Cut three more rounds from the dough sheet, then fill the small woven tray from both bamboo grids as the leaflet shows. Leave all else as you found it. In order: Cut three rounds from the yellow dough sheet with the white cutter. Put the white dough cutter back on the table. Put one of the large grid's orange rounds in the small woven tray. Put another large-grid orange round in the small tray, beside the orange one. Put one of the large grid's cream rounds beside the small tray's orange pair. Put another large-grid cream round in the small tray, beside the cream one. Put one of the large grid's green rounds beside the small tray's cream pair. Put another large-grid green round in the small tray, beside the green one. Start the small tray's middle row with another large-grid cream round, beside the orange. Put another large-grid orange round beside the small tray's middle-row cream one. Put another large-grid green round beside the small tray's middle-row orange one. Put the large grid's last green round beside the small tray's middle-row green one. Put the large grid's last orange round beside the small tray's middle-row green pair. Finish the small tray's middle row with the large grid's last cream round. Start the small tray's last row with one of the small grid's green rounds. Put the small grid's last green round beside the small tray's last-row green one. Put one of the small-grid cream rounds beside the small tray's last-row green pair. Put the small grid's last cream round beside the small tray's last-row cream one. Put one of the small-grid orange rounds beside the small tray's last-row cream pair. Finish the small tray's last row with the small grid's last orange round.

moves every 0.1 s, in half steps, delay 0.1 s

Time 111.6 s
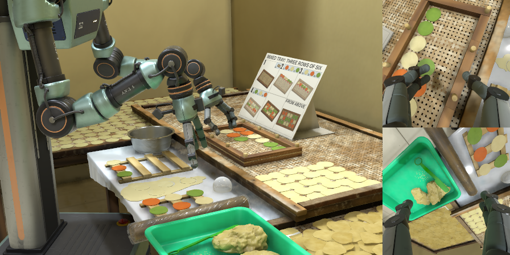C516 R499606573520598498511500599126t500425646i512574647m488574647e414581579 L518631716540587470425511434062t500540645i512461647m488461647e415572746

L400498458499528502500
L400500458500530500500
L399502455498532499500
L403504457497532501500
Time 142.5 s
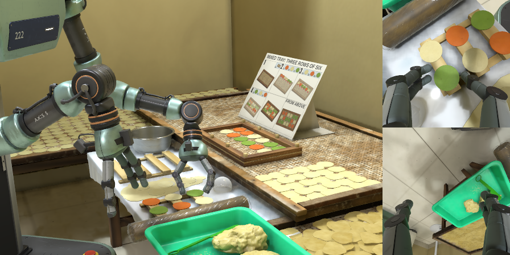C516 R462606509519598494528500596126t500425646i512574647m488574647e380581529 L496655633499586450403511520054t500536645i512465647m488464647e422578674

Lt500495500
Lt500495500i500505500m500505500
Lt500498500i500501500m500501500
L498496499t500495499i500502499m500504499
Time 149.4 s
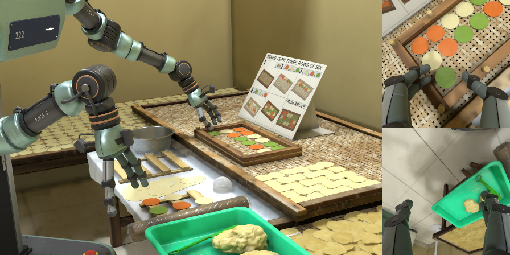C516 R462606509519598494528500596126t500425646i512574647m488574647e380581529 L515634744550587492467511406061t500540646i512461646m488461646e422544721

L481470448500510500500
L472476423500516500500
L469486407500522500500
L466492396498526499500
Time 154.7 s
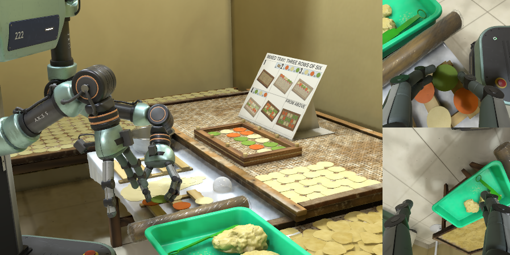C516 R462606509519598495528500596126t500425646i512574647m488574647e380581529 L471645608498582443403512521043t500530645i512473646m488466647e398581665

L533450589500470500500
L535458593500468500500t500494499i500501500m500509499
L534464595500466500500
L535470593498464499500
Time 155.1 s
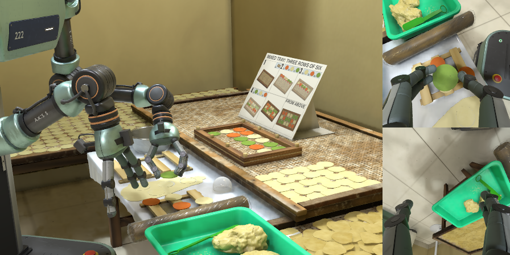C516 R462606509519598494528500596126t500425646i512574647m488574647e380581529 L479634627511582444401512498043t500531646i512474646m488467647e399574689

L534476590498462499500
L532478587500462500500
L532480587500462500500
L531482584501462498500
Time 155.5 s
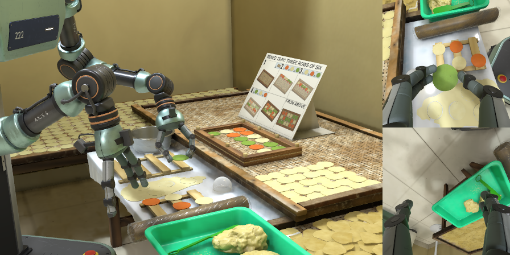C516 R462606509519598494528500596126t500425646i512574647m488574647e380581529 L487629647526582449405512471043t500530646i512474646m488466647e401560710

L529484583501462498500
L529486578500464500500
L530488581500462500500
L530488581501462498500
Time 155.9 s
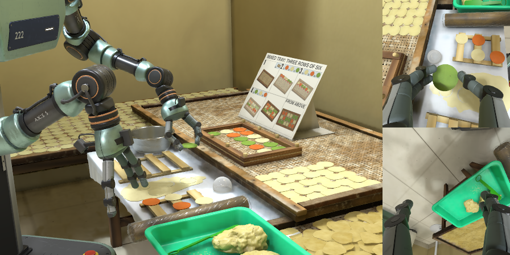C516 R462606509519598494528500596126t500425646i512574647m488574647e380581529 L494626665538582458417511446043t500530646i512474646m488466647e406546722

L531488584501462498500
L531490584500462500500
L531492584500462500500
L532494587501462498500
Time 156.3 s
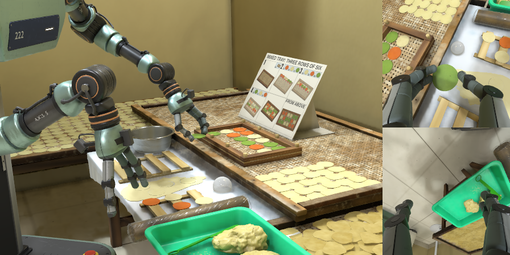C516 R462606509519598494528500596126t500425646i512574647m488574647e380581529 L501624683549582470435511425043t500530646i512474646m488466647e412533729

L534496588501462498500
L536496591500462500500
L537500594500462500500
L539504595501464498500
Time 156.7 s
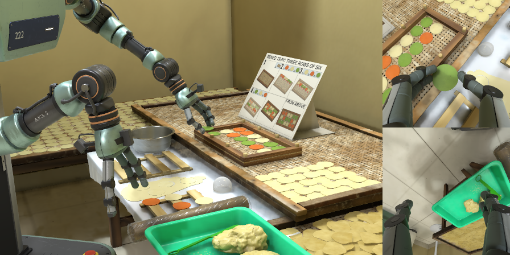C516 R462606509519598494528500596126t500425646i512574647m488574647e380581529 L509624703555582485458511410043t500530646i512474646m488466647e415529730

L538510599503466499500
L538518597502468501500
L531530584500472500500
L526540567501478498500
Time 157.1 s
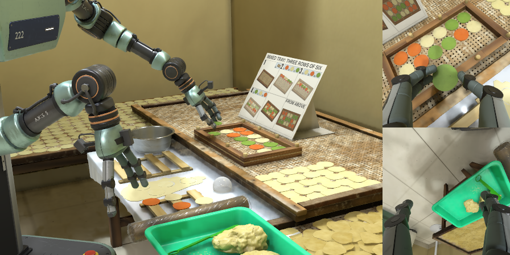C516 R462606509519598494528500596126t500425646i512574647m488574647e380581529 L517627724557582499481511402043t500530646i512474646m488466647e416540725

L517548544501484498500
L507546520503490499500
L501536507
L499524502
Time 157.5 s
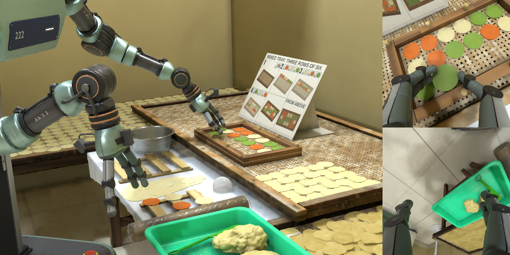C516 R462606509519598494528500596126t500425646i512574647m488574647e380581529 L520637732557582505492512401043t500530646i512474646m488466647e419551717

L500510500500500500500
hold
hold
hold
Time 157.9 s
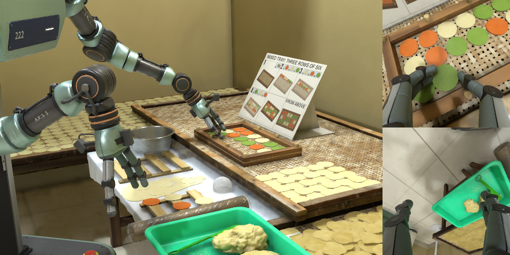C516 R462606509519598494528500596126t500425646i512574647m488574647e380581529 L521640733557582505492512401043t500530646i512474646m488466647e419553715

hold
hold
L499496497
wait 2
L498496499
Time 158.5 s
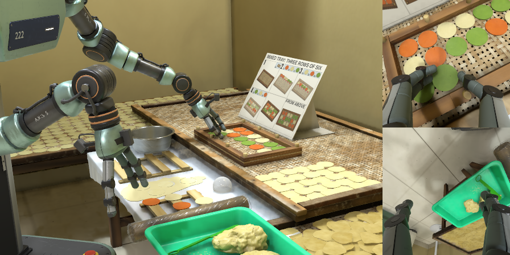C516 R462606509519598494528500596126t500425646i512574647m488574647e380581529 L521640732557582505492512401043t500530646i512474646m488466647e419553715

hold
Lt500495499m500507499
L498496499t500498500m500502500
Lt500501500i500499500m500499500
Lt500502500i500498500m500498500
Lt500504500i500496500m500497500
Lt500505500i500495500m500496500
Lt500508500i500489501m500494500
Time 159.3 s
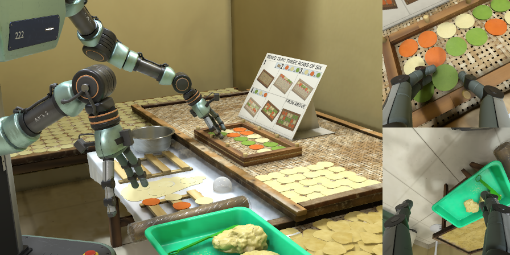C516 R462606509519598494528500596126t500425646i512574647m488574647e380581529 L520640732557582505492512401048t500533646i512472646m488464647e419552716

Lm500497500
hold
Li500496500m500501500
L498494499
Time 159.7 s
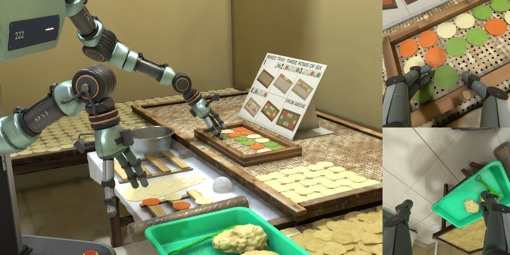C516 R462606509519598494528500596126t500425646i512574647m488574647e380581529 L520640732557582505492512401062t500540646i512462647m488460647e419552716

L498484499
L497472496
L493460484500502500500
L486452467500504500500
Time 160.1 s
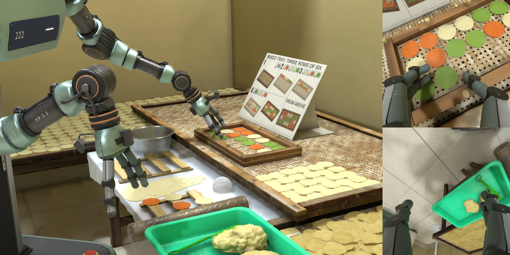C516 R462606509519598494528500596126t500425646i512574647m488574647e380581529 L520636732557582505492512401062t500540646i512461646m488461647e417548719

L476458441500508500500
L467468420499512502500
L464480409499512502500
L462488403499514502500
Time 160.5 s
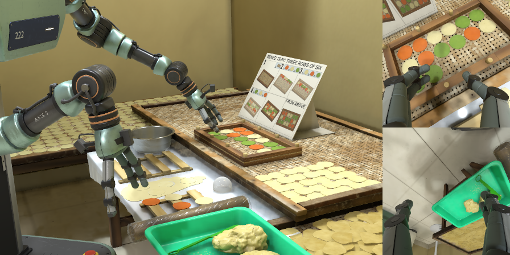C516 R462606509519598494528500596126t500425646i512574647m488574647e380581529 L515628718557582501485512402062t500540646i512461646m488461647e413539726

L461494402501516503500
L459496401501518503500
L462500403499518502500
L462504403498518503500
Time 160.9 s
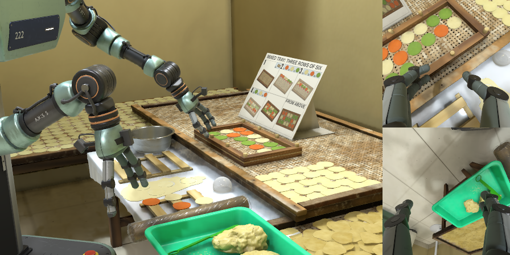C516 R462606509519598494528500596126t500425646i512574647m488574647e380581529 L507628696555583495473512404062t500540646i512461646m488461647e408543724

L462504403500520504500
L462506401501520503500
L462510401501520503500
L462512403499520502500
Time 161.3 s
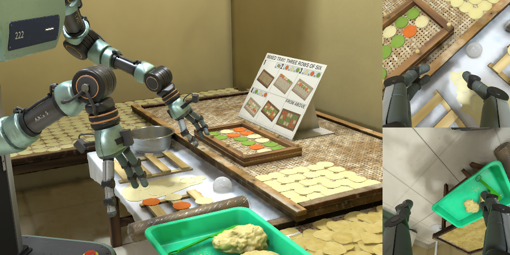C516 R462606509519598494528500596126t500425646i512574647m488574647e380581529 L499630675552584488460512409062t500540646i512461646m488461647e400556714

L461514405499520502500
L461516402501520503500
L462520403501518503500
L462524403501516503500
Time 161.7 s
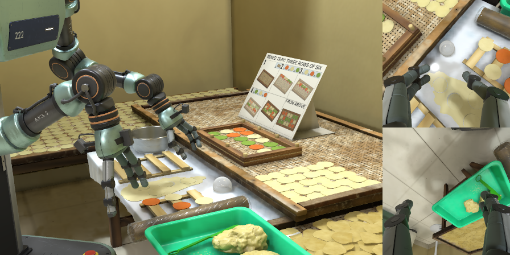C516 R462606509519598494528500596126t500425646i512574647m488574647e380581529 L491633654549585481447512416062t500540646i512461646m488461647e390570694

L462528408501516503500
L464532409501514503500
L469538421499512502500
L473544434499510502500
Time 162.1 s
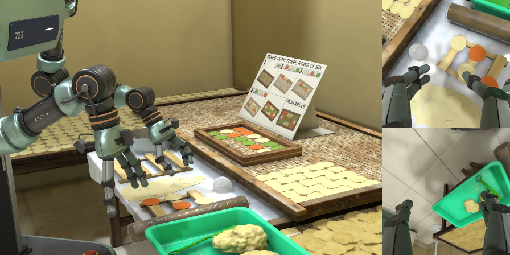C516 R462606509519598494528500596126t500425646i512574647m488574647e380581529 L483640634545586477438511422062t500540646i512461646m488461647e382577670

L482546458500506500500
L490544474500504500500
L494534490
L497522498
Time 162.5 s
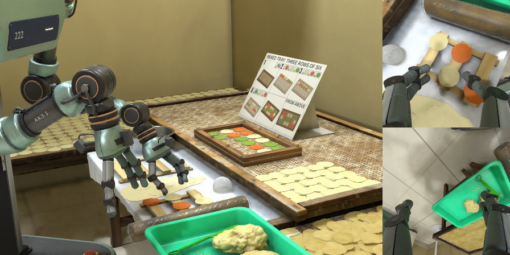C516 R462606509519598494528500596126t500425646i512574647m488574647e380581529 L480650626543587475434511425062t500540646i512461646m488461647e381578662

L499510502
hold
L500500500
hold
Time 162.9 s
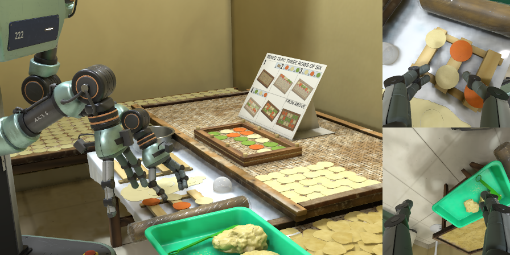C516 R462606509519598494528500596126t500425646i512574647m488574647e380581529 L480652626543587475434511425062t500540646i512461646m488461647e381578662

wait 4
L499498502
hold
hold
hold
L499512502t500491499i500508500m500509499
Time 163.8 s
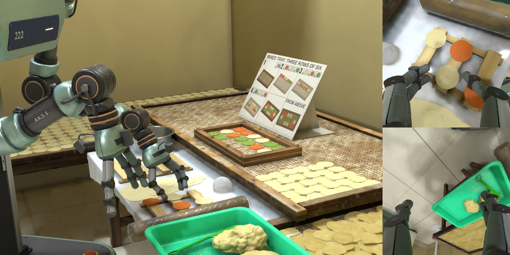C516 R462606509519598494528500596126t500425646i512574647m488574647e380581529 L480652626543587475434511425062t500540646i512461646m488461647e381578662

L500524500t500498499i500502500m500502499
L500518500t500494499i500505500m500504499
Lt500495500i500505500m500505500
Lt500496500m500505500
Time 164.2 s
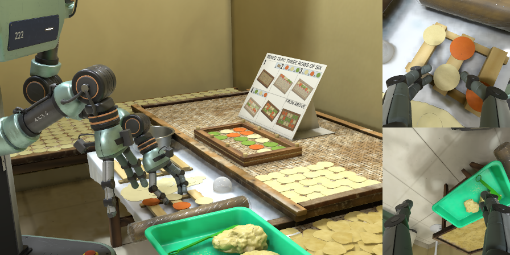C516 R462606509519598494528500596126t500425646i512574647m488574647e380581529 L480656626543587475434511425051t500534645i512466647m488466646e383579662

Lt500496500i500505500m500505500
L500500500t500499500i500501500m500501500
L500498500t500495499i500502499m500503499
L500484500t500494499i500503499m500505499
L499468502t500493499i500504499m500506499
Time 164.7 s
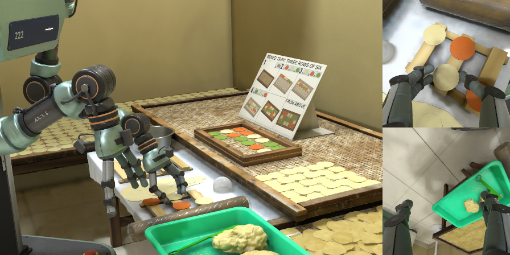C516 R462606509519598494528500596126t500425646i512574647m488574647e380581529 L480655626543587475434511425046t500532645i512470646m488467646e382578662

L501450507500498500500m500507499
L507434516500494500500
L518424538500490500500m500508499
L528428557500488500500t500494499i500501500
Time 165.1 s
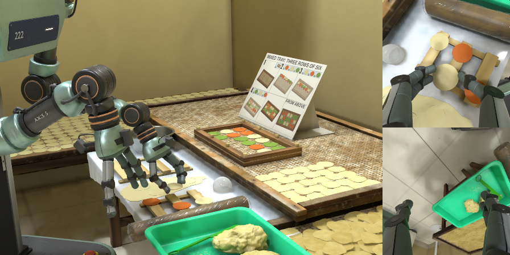C516 R462606509519598495528500596126t500425646i512574647m488574647e380581529 L481644629544587476437511423044t500531645i512473646m488467646e381577667

L536442575500486500500
L542456585500484500500
L547464593500482500500
L547472595500480500500
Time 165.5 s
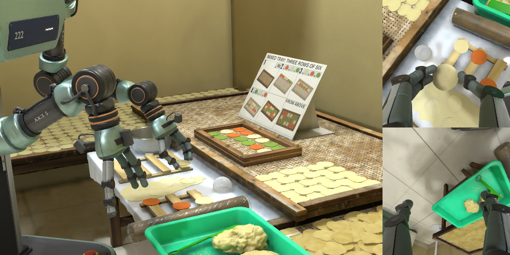C516 R462606509519598495528500596126t500425646i512574647m488574647e380581529 L489632645546587481446511417043t500531645i512474645m488466647e391573689

L547480595500480500500
L548484598501478498500
L546490594501478498500
L546492597500478500500
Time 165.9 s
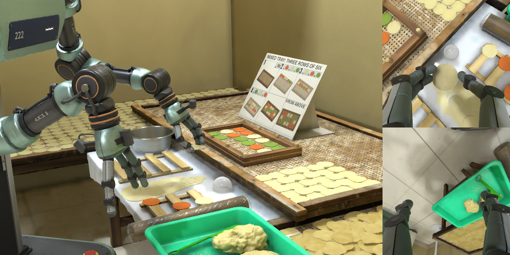C516 R462606509519598494528500596126t500425646i512574647m488574647e380581529 L500628666549587488459511409043t500531645i512474645m488466647e402562708

L546494597500480500500
L546498597501480498500
L547502595501480498500
L546504597503480499500
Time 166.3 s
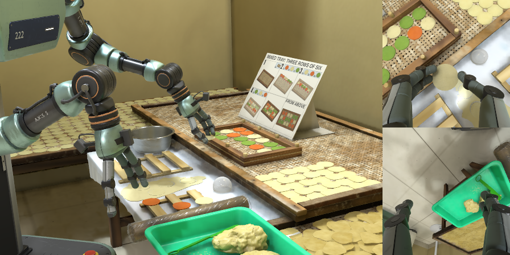C516 R462606509519598494528500596126t500425646i512574647m488574647e380581529 L510628687550587496473510404043t500530645i512474645m488466647e411553717

L545508596502482501500
L546512594500484500500
L542518588501486498500
L537522578501490498500
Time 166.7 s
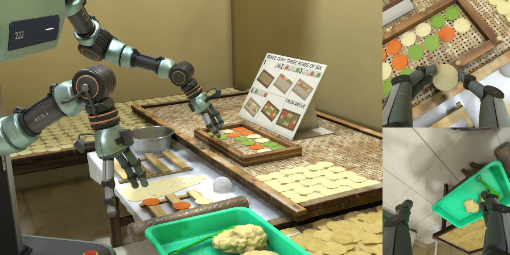C516 R462606509519598494528500596126t500425646i512574647m488574647e380581529 L521631708550587502486510402043t500530645i512474645m488466647e418552716

L528530557501492498500
L519532536
L508530518
L502520505
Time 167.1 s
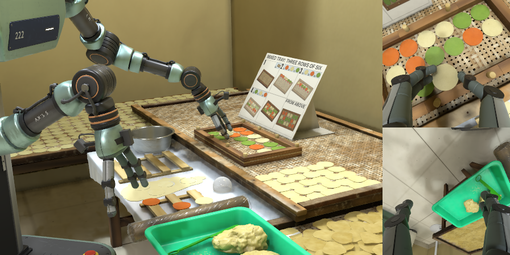C516 R462606509519598494528500596126t500425646i512574647m488574647e380581529 L526638719550586504490510401043t500530645i512474645m488466647e424557710

hold
L498500499
hold
hold
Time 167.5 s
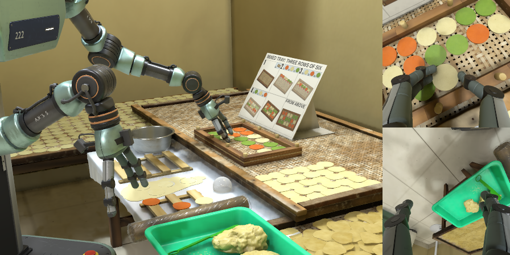C516 R462606509519598494528500596126t500425646i512574647m488574647e380581529 L526640720550586505490511401043t500530645i512474645m488466647e424558709

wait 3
L498496499
hold
hold
Lt500496499m500507499
Lt500499500m500502500
L498494499t500501500i500499500m500499500
Lt500502500i500498500m500498500
Lt500503500i500496500m500497500
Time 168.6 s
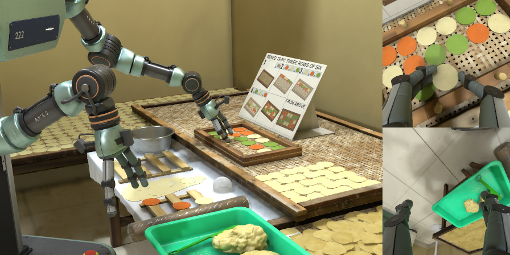C516 R462606509519598494528500596126t500425646i512574647m488574647e380581529 L526640720550586505490511401045t500532645i512474645m488465647e424557709

Lt500504500i500495500m500496500
Lt500507500i500490501m500494500
Li500491501m500497500
Li500492501m500499500
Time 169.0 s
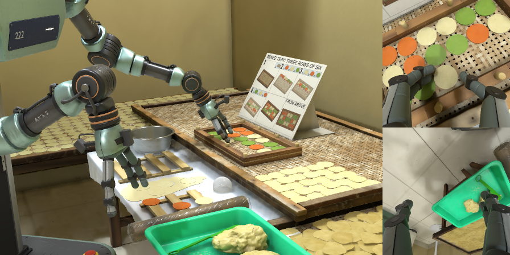C516 R462606509519598494528500596126t500425646i512574647m488574647e380581529 L526640720550586505490511401056t500537645i512467646m488461647e424557709

Lt500502500
L500496500
L499484497
L497468496
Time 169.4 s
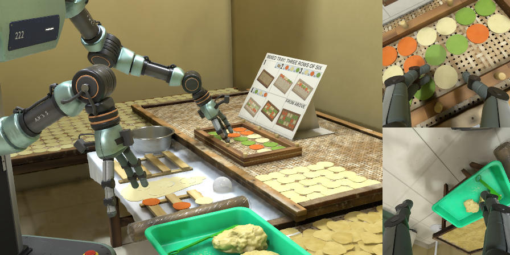C516 R462606509519598494528500596126t500425646i512574647m488574647e380581529 L526639720550586505490511401062t500540645i512461647m488460647e424557710

L495452488499502502500
L492442473499506502500
L486446444501508503500
L480456420501512503500
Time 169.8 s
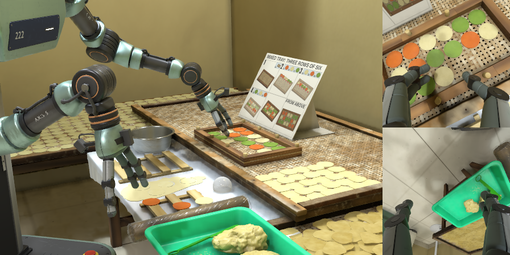C516 R462606509519598494528500596126t500425646i512574647m488574647e380581529 L525629715550587503488511401062t500540645i512461647m488460647e421551716

L478472405499514502500
L475484397499516502500
L475494394499518502500
L474498391499520502500
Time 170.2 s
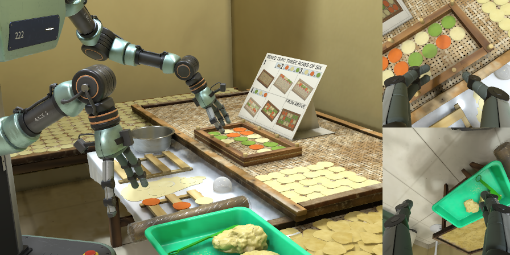C516 R462606509519598494528500596126t500425646i512574647m488574647e380581529 L520624694548588498477511403062t500540645i512461647m488460647e417555714

L475504392501520503500
L474510391501522503500
L475512394501522503500
L475514394500522504500
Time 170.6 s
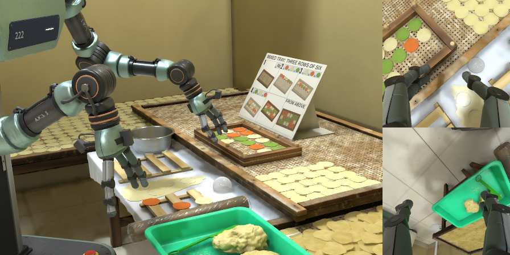C516 R462606509519598494528500596126t500425646i512574647m488574647e380581529 L515626671546588491462511408062t500540645i512461647m488460647e413567700

L475518394500520504500
L476522395501520503500
L475524394501520503500
L475528397501520503500
